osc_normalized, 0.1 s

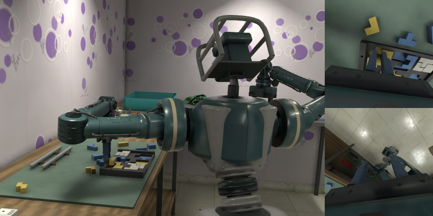R 341 -271 221, -1 0 -100, -78 -62 0, 57. L 252 413 67, 0 0 -100, 94 -34 0, 12. Base. Camera -1118 485 499, 96 -20 -17, -20 -98 3

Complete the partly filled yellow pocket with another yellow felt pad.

[0.000, 0.000, 0.000, 0.000, 0.000, 0.000, -0.04, 0.001, 0.004, -0.013, 0.005, 0.005, 0.000, 0.82, 0.000, 0.000, 0.000]
